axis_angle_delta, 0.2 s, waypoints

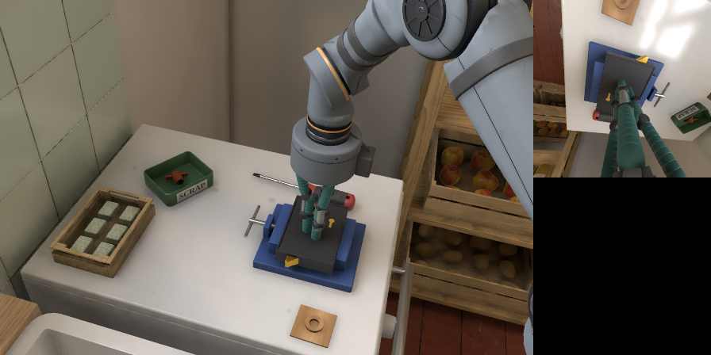R 469 -399 67, 0 0 -100, 52 85 0, 8. Camera 395 221 714, 19 -73 -66, -96 -28 4

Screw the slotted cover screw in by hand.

position: 0.0 0.2 0.0; rotation: 0.04 0.06 -1.00 6.5; gripper: 1.6
